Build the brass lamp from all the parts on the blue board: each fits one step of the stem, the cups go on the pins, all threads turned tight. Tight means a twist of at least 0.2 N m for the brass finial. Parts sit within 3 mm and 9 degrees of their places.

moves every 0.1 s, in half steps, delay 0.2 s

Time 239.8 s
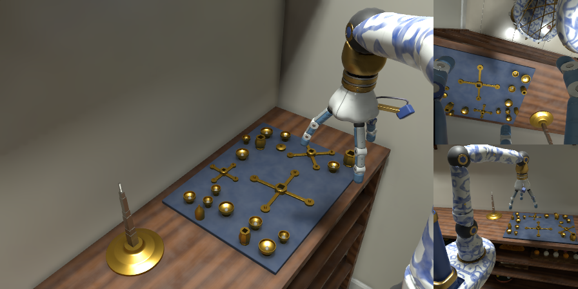C537 R560625412500600499417499443142t500418647i571541647m429541647e568549332

hold
R500494500
R500480500e500482500
R500464500e500464500
R500452500e500454500
R500448500e500456500
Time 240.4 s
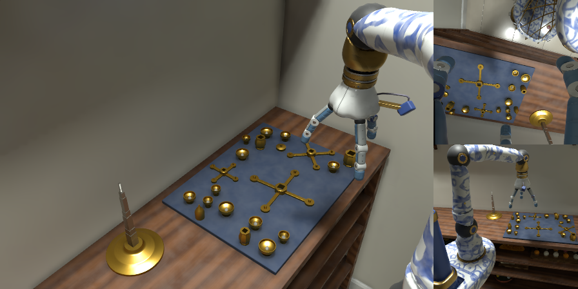C537 R560622412500600500418500443142t500418647i571541647m429541647e568548332

R500452500e500458500
R500460500e500458500
R500472500e499458502
hold
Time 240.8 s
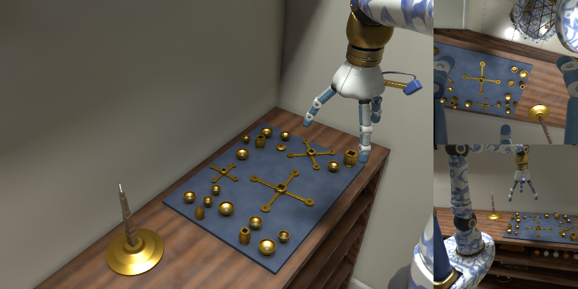C537 R560611412500600499418500443142t500418647i571541647m429541647e568539332

hold
hold
hold
hold
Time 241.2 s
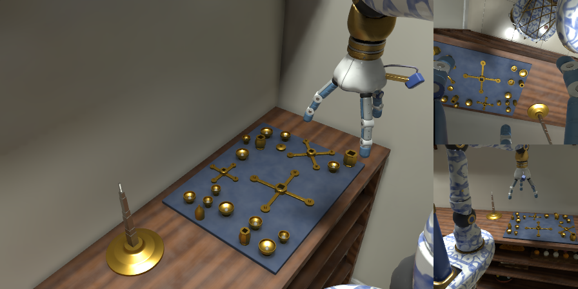C537 R560609412500600499418499443142t500418647i571541647m429541647e568533332

B500500502
B502501513
B504502530
B506503547
B507504558
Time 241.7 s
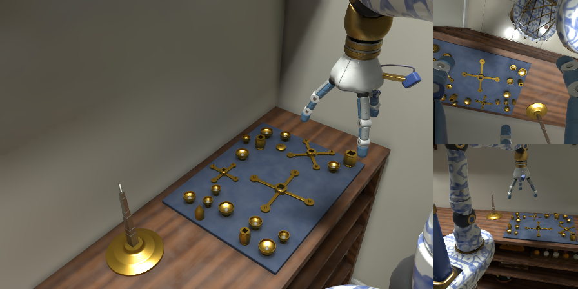C537 R557609411500600499419499441142t500418647i571541647m429541647e568533332

B507504563
B507504560
B506503551
B505502536
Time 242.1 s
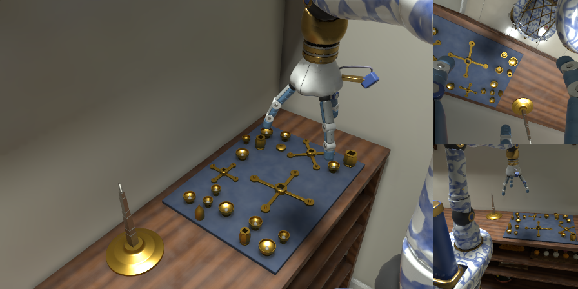C537 R537609408500600499430500428142t500418647i571541647m429541647e562533332

B503501518
hold
hold
hold
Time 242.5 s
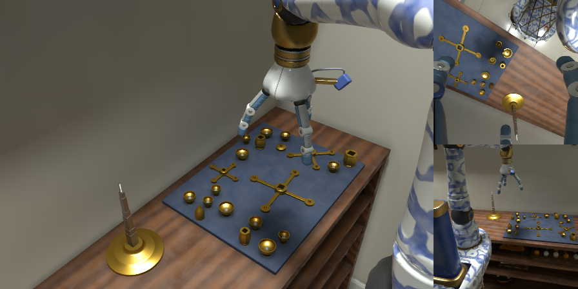C537 R528609405500600499437500423142t500418647i571541647m429541647e558533331

R515512518502508501500t500505500i496498500m504498500
R532526535503518502500t500510500i491495500m509495500
R551544556505532503500t500511500i490494500m510494500
R564556572508544506500t500510500i491495500m509495500
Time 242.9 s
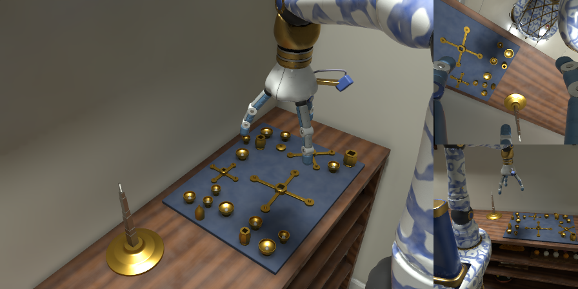C537 R530611408499600500434500425142t500421647i568540647m432540647e558533332

R575562582511556508500t500507500i491495500m509495500
R580564585513566509500t500506500i491495500m509495500
R581566586512572511500t500505500i491495500m509495500
R580568588512574514500t500506500i491495500m509495500
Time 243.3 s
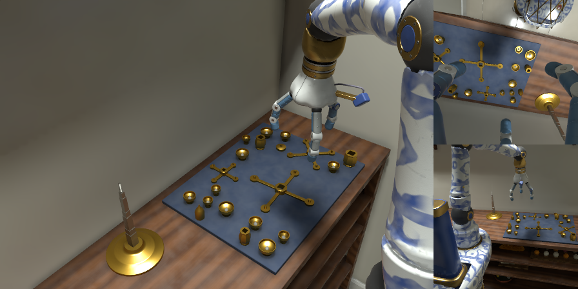C537 R541621421496600505415499447118t500433647i558533647m442533647e553535341

R582568589513576516500t500507500i491494500m509494500
R581566586512578521500t500508500i491494500m509494500
R581566586511578522500t500508500i490494500m510494500
R581568586510576524500t500508500i490494500m510494500
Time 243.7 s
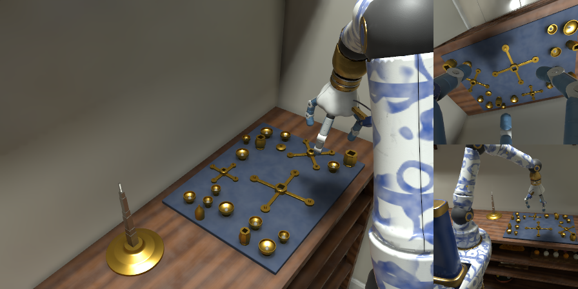C537 R560637442491598516401490504093t500441647i546526647m455526647e550540357

R580568588509574526500t500508500i495498500m505498500
R580568588508570527500t500508500i495498500m505498500
R580568588506566526500t500511500e538576585
R578570584504560525500t500503499i494496498m506496498
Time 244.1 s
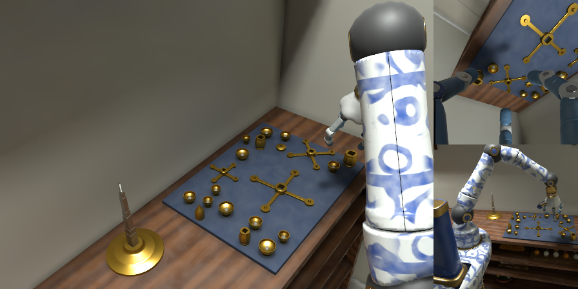C537 R576651461486595527420473554072t500451647i536521647m464521647e553551377

R568572577506550523500t500510498i485491496m515491496
R557574565506540519500t500501500i499499500m501499500
R537564541505524511500t500502500i504502501m496502501
R515550520504510505500
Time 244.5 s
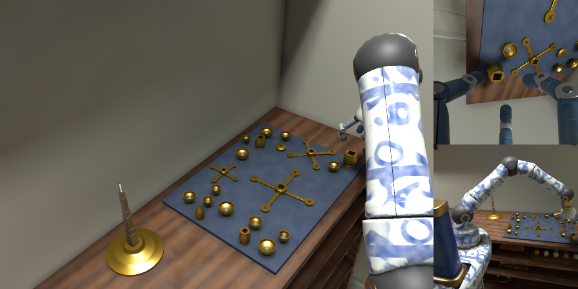C537 R592666478482592535453461579051t500461646i527515645m473516645e563568394

R504526508
Ri502501500
hold
R498500499
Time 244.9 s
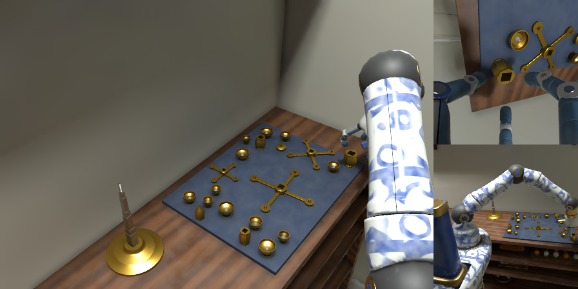C537 R596675482482591538461458582061t500461646i533519646m467519646e568578399

Rt500510500m499501500
Rt500511502
Rt500511501
Rt500512500
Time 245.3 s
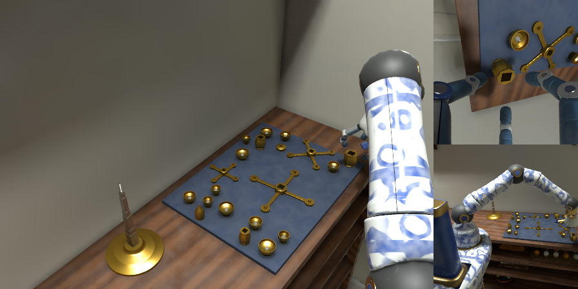C537 R595675482482591538461458582059t500466646i534519646m466519646e568578399

Rt500510499
hold
hold
hold
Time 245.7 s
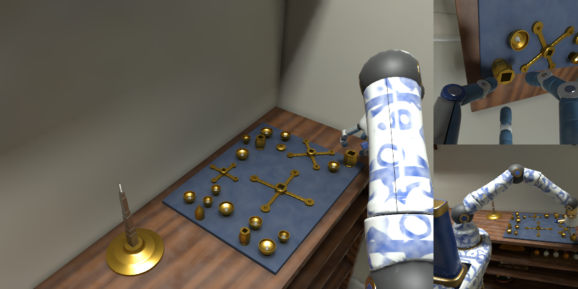C537 R595675482482591538461458582050t500479647i534519646m466520646e568578399

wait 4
R497498500
hold
hold
hold
R500524503
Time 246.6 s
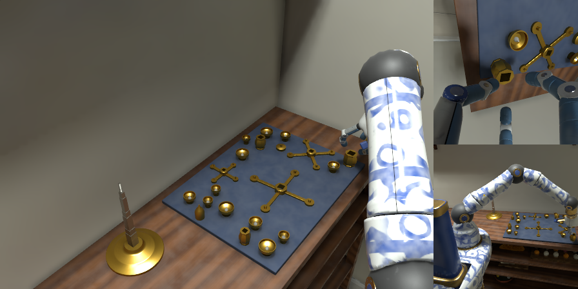C537 R595675482482591538461458582049t500481647i534519646m466520646e568578399

R498548506
R498560506
R499556504
R500548500
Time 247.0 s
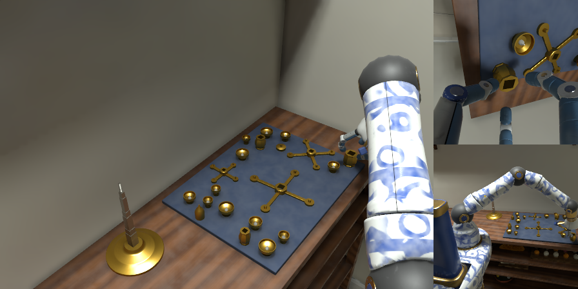C537 R595680482482591538461458582049t500481647i534519646m466520646e569581400

R501536498
R498518499e495512507
R500504500
hold
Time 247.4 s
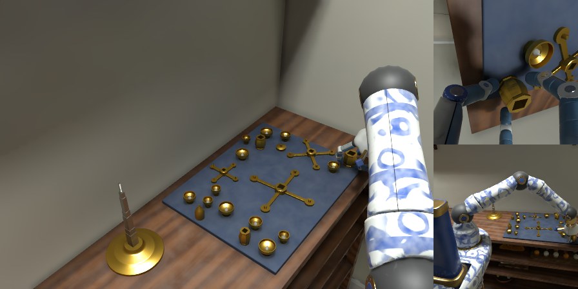C537 R595690483482591538461458582049t500481647i534519646m466520646e571586403

hold
Ri491495500m509495500
Ri494497502m506496502
Ri494497502m506496502
Ri494497502m506496502
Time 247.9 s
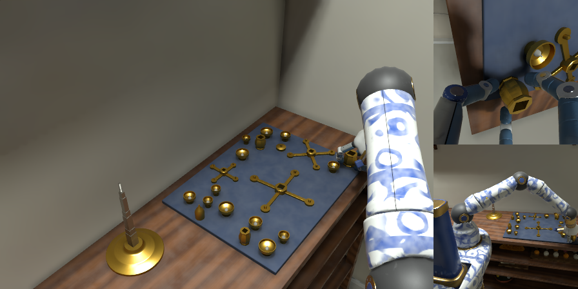C537 R595690483482591538461458582044t500481647i530517647m469518647e570587403

Ri494496502m506496502
Ri494496501m506497501
Ri494496501m507497501
Ri493497501m507498501
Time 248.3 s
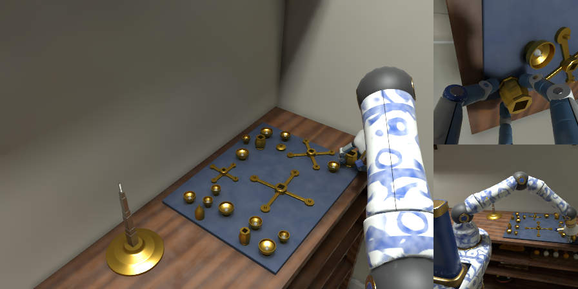C537 R595690483482591538461458582037t500481647i526515649m474515649e570587403

Ri493498501m508499501
Ri490498499m511498499
hold
hold
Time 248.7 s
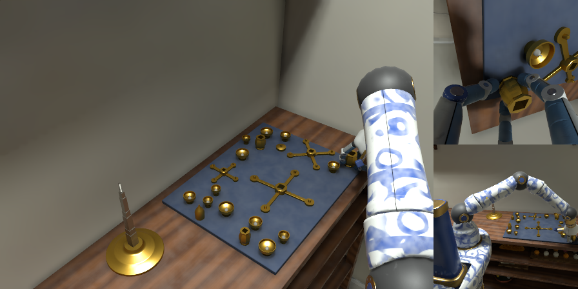C537 R595690483482591538461458582035t500481647i525513652m474514652e570587403

R498478499
R492454497
R472432488500496497500
R447426475498490496500
R420432464496482495500
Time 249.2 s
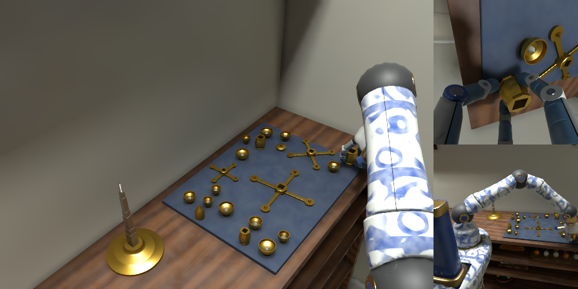C537 R594686483482591538461458582034t500481647i525513653m475513653e569584402

R403444457495476494500
R392452451493472495500
R386456447493468495500
R384458446495464494500e442454454
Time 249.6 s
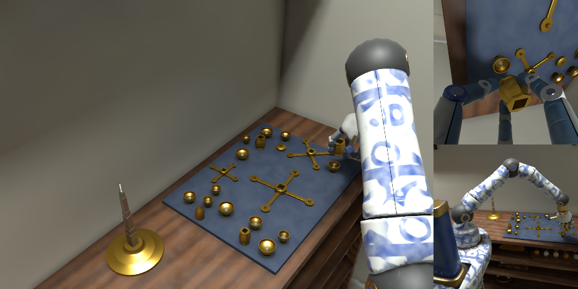C537 R579672476481592535450461577034t500481647i525512653m475513653e559570395

R385456449493462493500
R385456449492460494500
R383456447492458497500
R383456447494456498500
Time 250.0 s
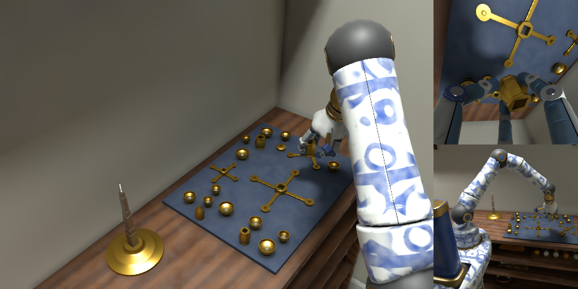C537 R556664464478594526431466564034t500481647i525512653m475513653e547559385

R383458447494456498500
R385458449494456498500
R385456449494454501500
R384456446496454502500
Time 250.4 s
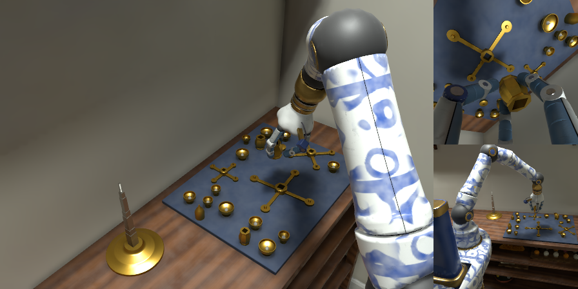C537 R531655453474595515414470541034t500481647i525512653m475513653e540552375

R386458447495456504500e473492472
R386458447497456505500
R385458449498456506500
R387458448497458508500
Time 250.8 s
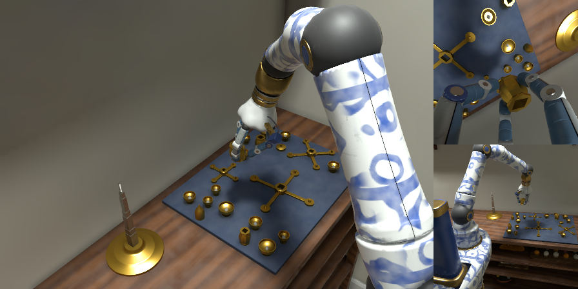C537 R507646441471596503405471512034t500481647i525512653m475513653e535549368

R387458448497460508500
R386458450499462509500
R386458447499464509500
R386458447498468510500
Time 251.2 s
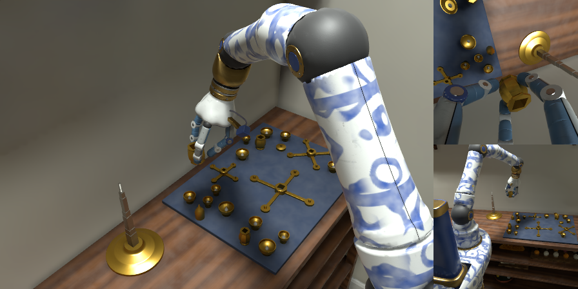C537 R483637430468594492407467483034t500481647i525512653m475513653e530549364

R387460448498470510500
R394472450499474509500
R407488455500480507500
R437510471500490507500e470516498
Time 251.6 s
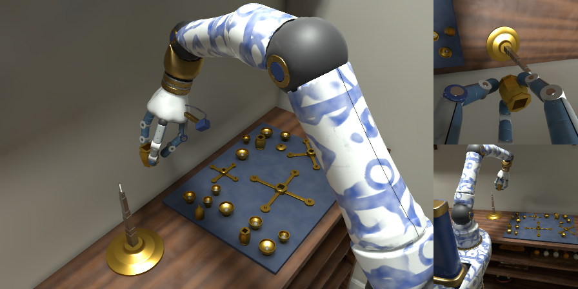C537 R462630420466593484415462464034t500481647i525512653m475513653e524551363

R469524485499496504500
R491520496
hold
hold
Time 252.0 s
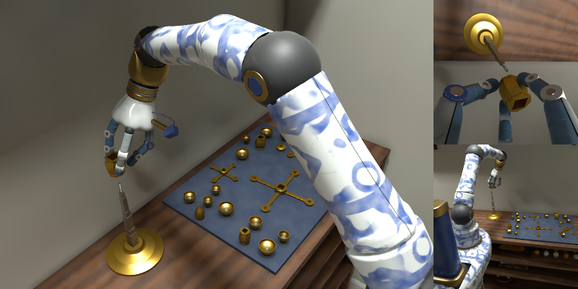C537 R444630412464591479421459454034t500481647i525512653m475513653e517555363

hold
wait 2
R503498500
hold
R501498498
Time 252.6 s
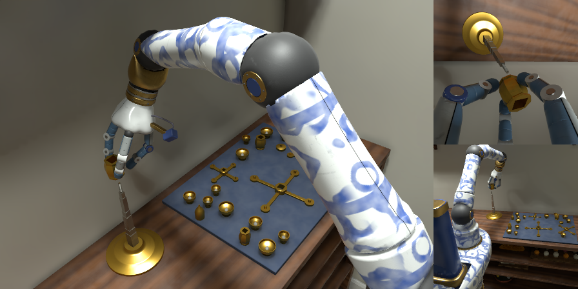C537 R444631412464591479422458454034t500481647i525512653m475513653e517555364

hold
hold
R502514494497502500500
R502534487494502501500
R501554488
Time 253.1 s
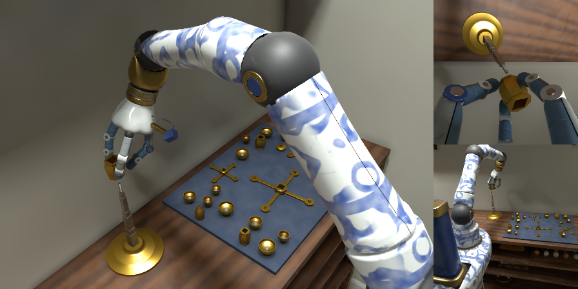C537 R444631412464591479421458454034t500481647i525512653m475513653e517555363

R501568496
R500576500
R502576501
R503576500
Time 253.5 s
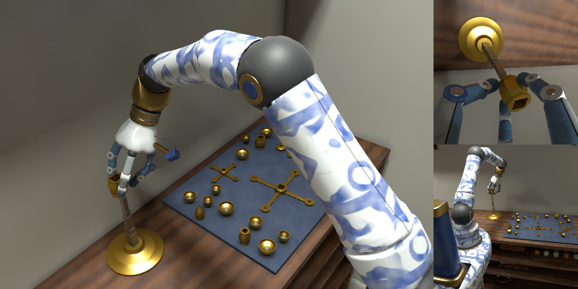C537 R444644410463590477421457456034t500481647i525512653m475513653e516557365

R500574500
R500566500
R500554500
R500544500
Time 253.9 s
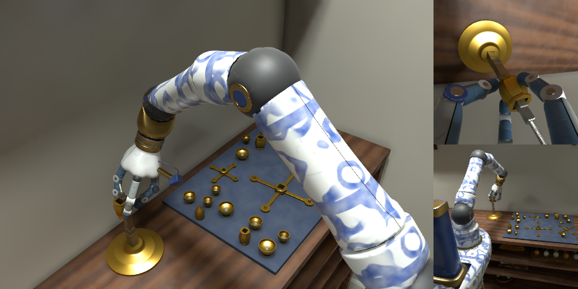C537 R444660410463590477421457456034t500481647i526512653m476513653e513563369

R500534500
R500520500
hold
hold
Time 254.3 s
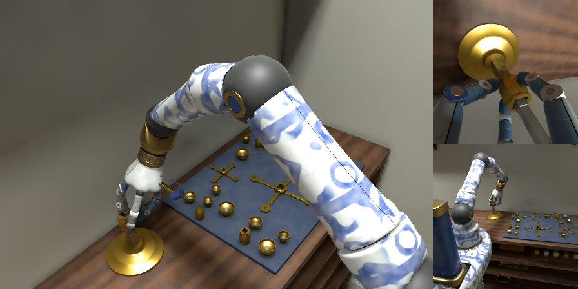C537 R444669410463590477421457456034t500481647i526511653m476512653e511567372

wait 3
R502500501500500497500
R503502502501500496500
R502506501
R502508501
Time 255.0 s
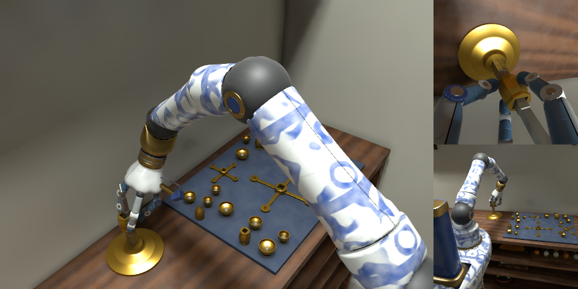C537 R444670410464591478421458456034t500481647i526511653m476513653e511567372

R503508500e492506497
R503510500e492506497
R498510499e496506502
R500510500
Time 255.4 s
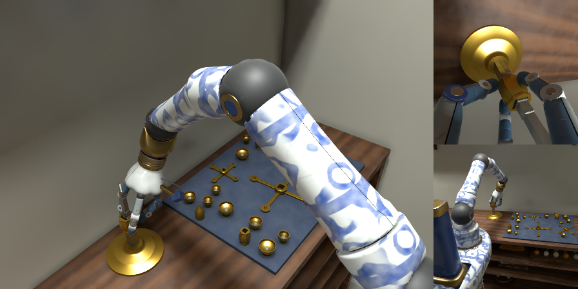C537 R445671410465591478420459456034t500481647i526511653m476513653e510568372

R502508501
R500510500
R500510500
R500510500
